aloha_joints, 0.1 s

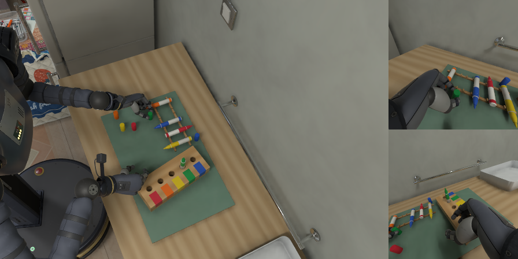R joints 27 50 -65 130 -1 -58 119, 449 -74 132, 25 66 -71, 94 -35 0, 16, tips 15 25 125, 15 69 126, 7 44 74, -10 40 66, -21 40 59. L joints -11 12 -14 115 -23 -54 98, 501 200 42, 58 -39 -71, -55 -83 0, 5, tips 15 -32 124, 15 -61 125, 6 -44 72, -10 -40 63, -21 -39 57. Torso joints 695. Base. Camera 491 -528 1302, 13 45 -88, 99 -12 9
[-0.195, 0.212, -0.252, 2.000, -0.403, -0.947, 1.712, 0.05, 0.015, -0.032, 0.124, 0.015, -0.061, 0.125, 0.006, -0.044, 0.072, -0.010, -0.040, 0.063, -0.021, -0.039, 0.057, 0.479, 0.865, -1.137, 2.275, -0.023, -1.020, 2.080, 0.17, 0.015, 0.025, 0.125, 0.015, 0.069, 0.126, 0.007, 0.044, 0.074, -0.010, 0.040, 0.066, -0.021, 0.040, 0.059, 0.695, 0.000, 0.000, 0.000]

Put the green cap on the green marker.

[-0.161, 0.211, -0.267, 2.047, -0.368, -1.007, 1.665, 0.00, 0.016, -0.047, 0.120, 0.017, -0.047, 0.121, 0.006, -0.044, 0.069, -0.010, -0.040, 0.061, -0.020, -0.039, 0.056, 0.479, 0.865, -1.137, 2.275, -0.023, -1.019, 2.081, 0.16, 0.015, 0.025, 0.125, 0.015, 0.068, 0.125, 0.006, 0.044, 0.073, -0.010, 0.040, 0.066, -0.021, 0.040, 0.059, 0.695, 0.000, 0.000, 0.000]
